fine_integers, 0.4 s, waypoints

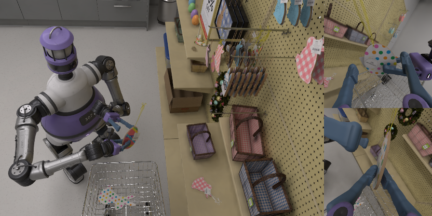R 517 -23 1073, 13 83 -54, 97 2 25, 3. L 457 25 1091, 99 -3 13, -11 -73 68, 100. Camera 1007 -469 2306, -33 48 -81, 76 65 8
51729,-2294,107329,-15537,-18129,-11042,327,45725,2463,109052,16498,6245,18600,10000

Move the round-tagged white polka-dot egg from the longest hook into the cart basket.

53080,-2571,107214,-17906,-17187,-10353,0,44479,2569,108900,16500,6265,18610,10000
